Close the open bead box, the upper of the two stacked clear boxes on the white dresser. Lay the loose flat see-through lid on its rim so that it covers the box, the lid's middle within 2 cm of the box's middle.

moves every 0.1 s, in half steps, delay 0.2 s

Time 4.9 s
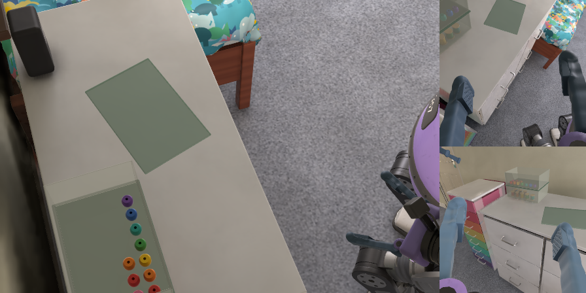C559 R582732509441507419425534557100e650799564 L559730358442550564551460576100e645759305

hold
L492506502503500499500
L476516505507500499500
L457530511513502501500
L440542517521502500500
L428550526526502499500
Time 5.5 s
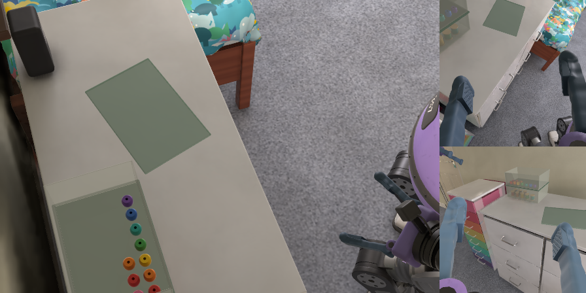C559 R582732509441507419425534557100e650799564 L555732359442547567551457575100e644759305

L422556537528504500500
L422556546526502499500
L423554551527502497500
L423552556525500496500e441508495
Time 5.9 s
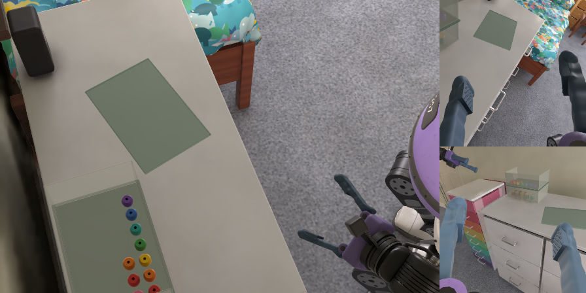C559 R582732509441507419425534557100e650799564 L539744366445534576552443563100e638763304

L424552558524498495500e436506496
L426550559522496494500e428500501
L426548559518494492500
L426546562516492493500
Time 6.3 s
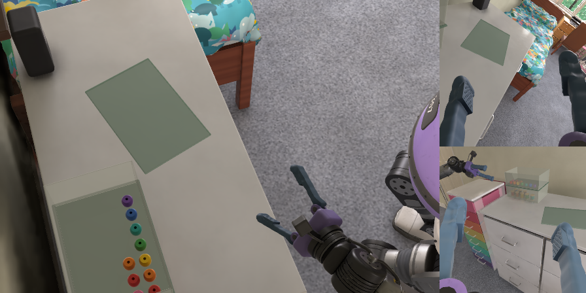C559 R582732509441507419425534557100e650799564 L523755379446522582550430551100e625764303

L427548565514490492500
L428546567512490491500
L429546570512488491500
L439538564509488491500
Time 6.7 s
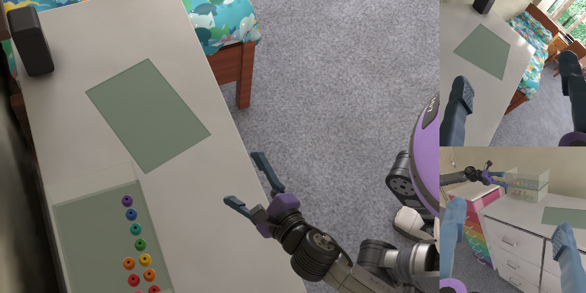C559 R582732509441507419425534557100e650799564 L507766393443516581543422545100e608762305

L456526551506490494500
L468520541505492496500
L469516540505492496500
L472512537505494496500
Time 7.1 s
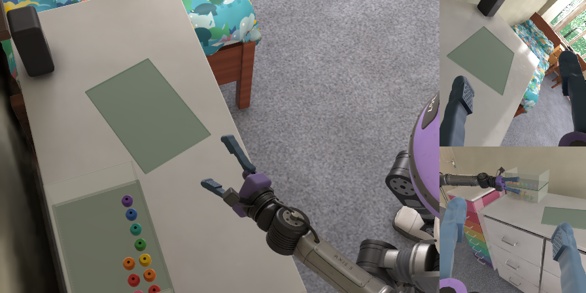C559 R582732509441507419425534557100e650799564 L495773406439514578535417543100e591758310

L477512533504494497500
Re499500502 L479512529504494497500e469510519
Re497500501 L482512529505496496500e471520518
L481512530505496496500e473520519
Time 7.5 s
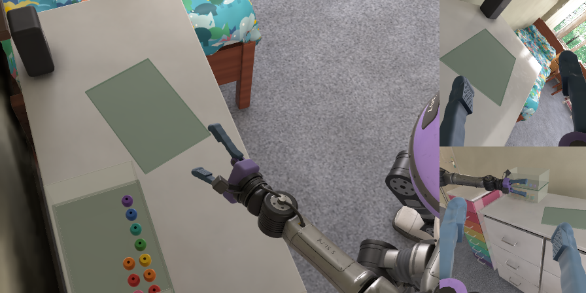C559 R582732509441507419425534557100e650799564 L490775414435514575531415542100e582756315

L480508532505494496500
L475510545506492494500
L461512570508488491500
L448514588509484484500
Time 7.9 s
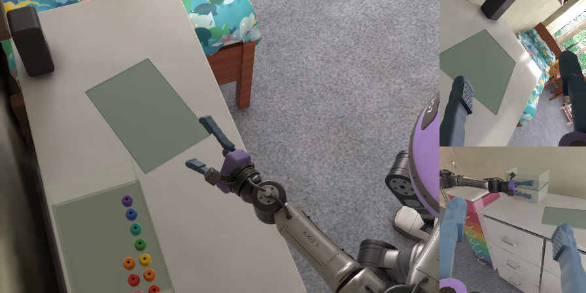C559 R582732509441507419425534557100e649799564 L485778420433514573526412540100e575760319

L446514593511480481500
L443512590509478480500
L441514584506476476500
L441516577504476472500
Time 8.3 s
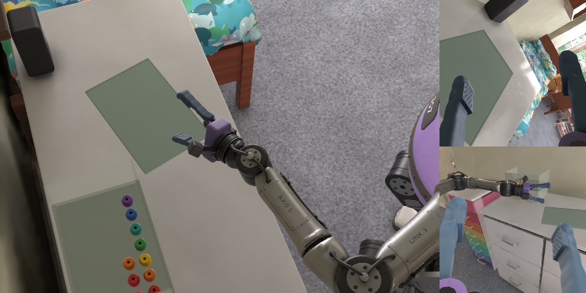C559 R582732509441507419425534557100e649799564 L474781439426517565510407536100e561763334

L444518567502476471500
L447522558500478470500
L450530548500480468500
L460538539501482469500
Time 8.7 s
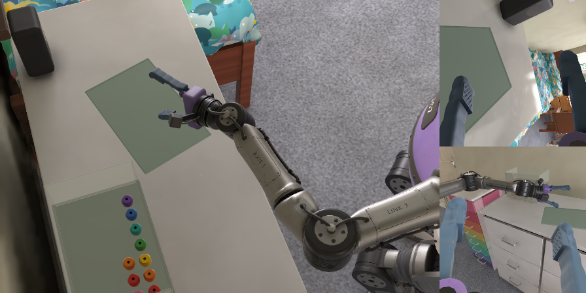C559 R582732509441507419425534557100e649799564 L462785456421532553485407533100e548762356

L472542530503484470500
L482540520502488476500
L490530513501492482500
L498520508500496488500
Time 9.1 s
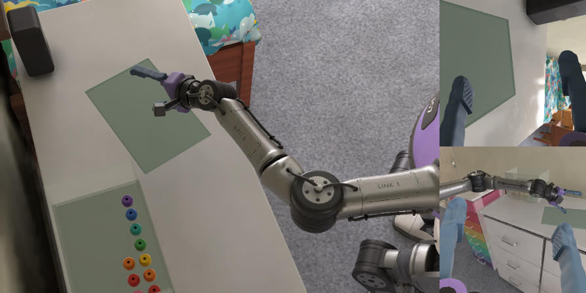C559 R582732509441507419425534557100e649799564 L454794464425549544460413528100e543760374

L498508503
L500502500501500498500
hold
hold
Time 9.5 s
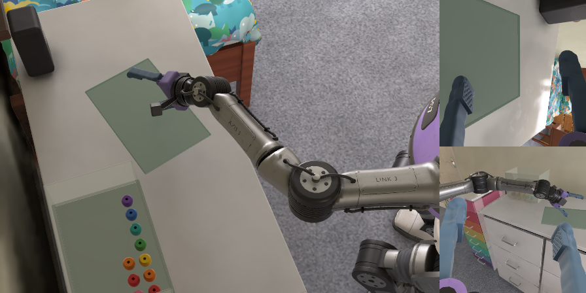C559 R582732509441507419425534557100e649799564 L453797466427554542453416528100e543760380

L497510498
L494520499499500502500
L496524500
L497520501
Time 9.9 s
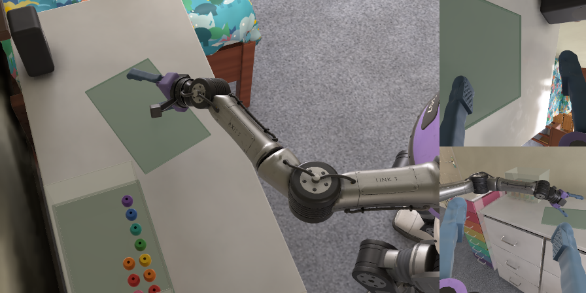C559 R582732509441507419425534557100e649799564 L453799466427555542453416527100e543761380

L497516501
L500514500
L512510500
L523510499
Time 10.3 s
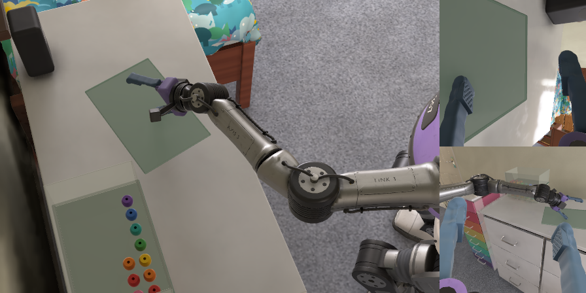C559 R582732509441507419425534557100e649799564 L452802466427554542453416527099e543763381

L536510497
L546510496
L553510495
L557510497
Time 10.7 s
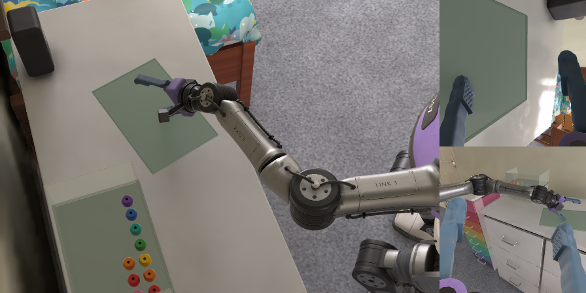C559 R582732509441507419425534557100e649799564 L458803465427554542454416527098e543763377

L558510498
L559510496e506502473
L558510496e507498472
L558510496
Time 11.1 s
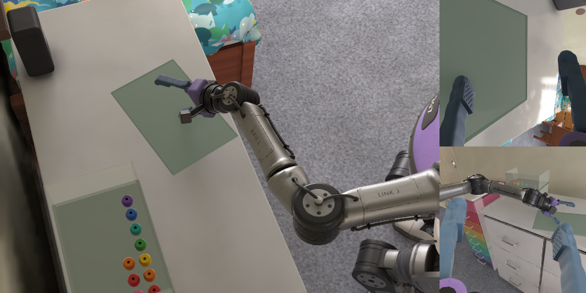C559 R582732509441507419425534557100e649799564 L471802465427554542454416527098e544764370

L558510498
L558510498
L555510496
L548510497
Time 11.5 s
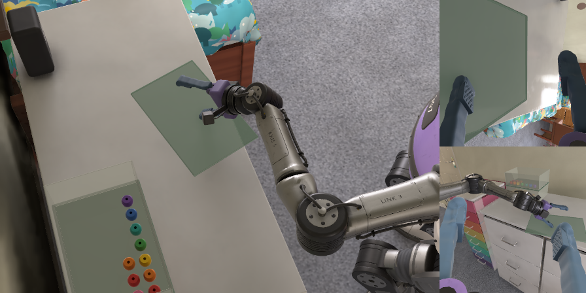C559 R582732509441507419425534557100e650799564 L483802464427554542454416527098e545764365

L538510498
L526510499
L514510499
hold
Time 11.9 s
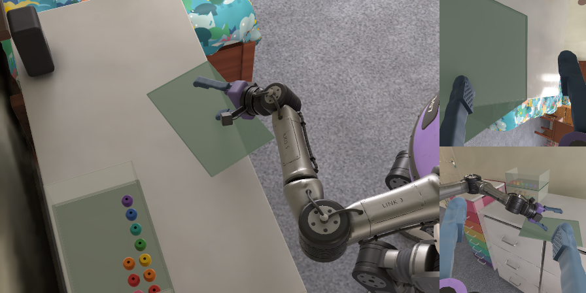C559 R582732509441507419425534557100e650799564 L492802463427554542454416527098e546765362

hold
L503494499500498500460
L507482504500494504460
L525478516502484513460
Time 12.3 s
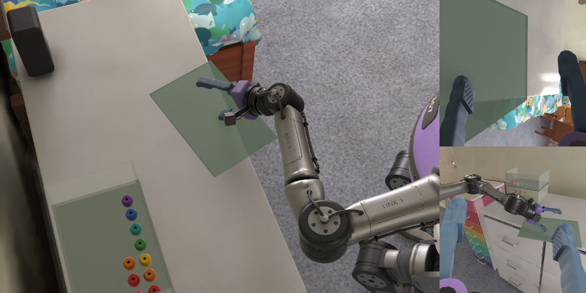C559 R582732509441507419425534557100e650799564 L493802463427554542454416527099e546765361

L544486527503476520460
L553494532503472523479e487520573
L553498532503470523500e489520585
L555498533503470523500e494524593
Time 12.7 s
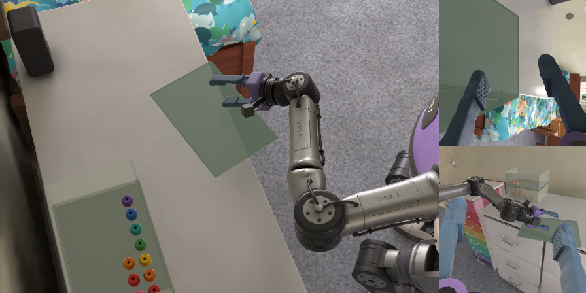C559 R582732509441507419425534557100e650799564 L500799467417545532459411520054e545767367

L553500532502470522500
L549506527502470522500
L542516523502472522500
L531528518502472522500
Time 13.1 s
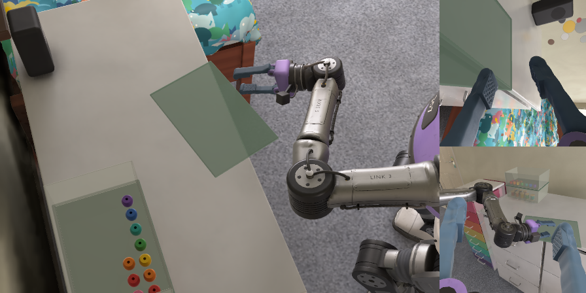C559 R582732509441507419425534557100e650799564 L512799474405530513472405510040e544772387

L524538511503470523500
L513550505503472523500e534562558
L501560498502474522500e549598535
L484554484502476517500e544586515
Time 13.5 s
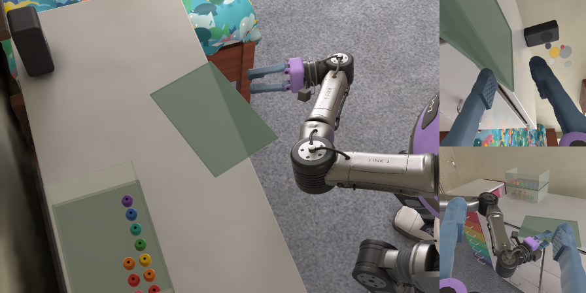C559 R582732509441507419425534557100e650799564 L519806477401513493487401503040e548780405

L472540473501482514500
L464518471501490510500
L463506472500496504500
L465500476499498502500
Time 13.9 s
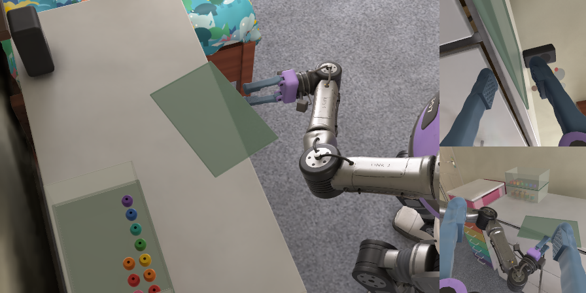C559 R582732509441507419425534557100e650799564 L514816473403501477499400500040e556795410

L472500480500498500500
L485500489
hold
L500500500
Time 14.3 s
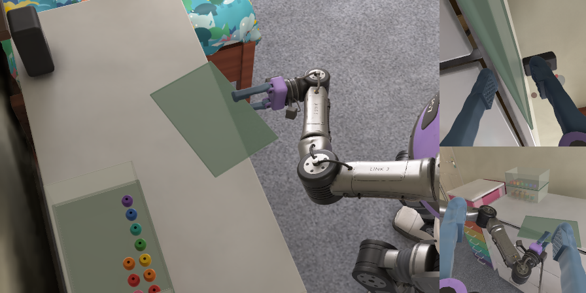C559 R582732509441507419425534557100e650799564 L508816469403500475500400500040e555795406

hold
L500500500500500500460
hold
hold
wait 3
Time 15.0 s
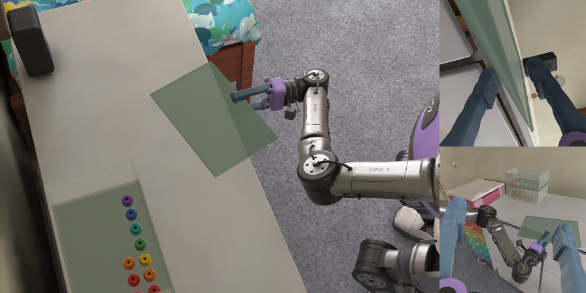C559 R582732509441507419425534557100e650799564 L507816468403500475500400500026e555795405

L500498500
L499484497
L497466494
L494444485
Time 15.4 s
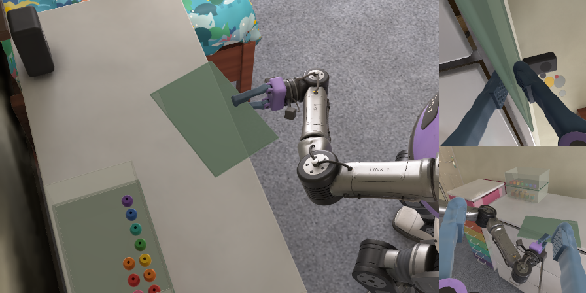C559 R582732509441507419425534557100e650799564 L507815468403500475500400500005e555795405

L490426476
L488414468499502502500e471452458
L485408462501504503500e471446449
L484406459
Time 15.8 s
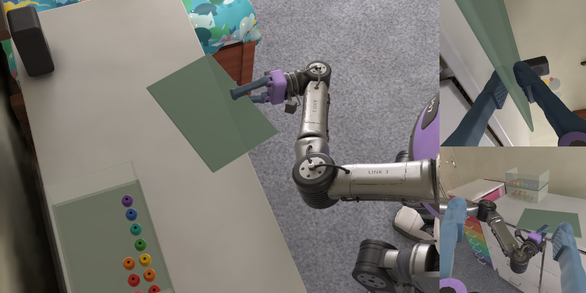C559 R582732509441507419425534557100e650799564 L506802465403500475500400500005e551790401

L483408456500502500500
L482410454500504500500
L480412450499504502500
L478420442499504502500e493452434
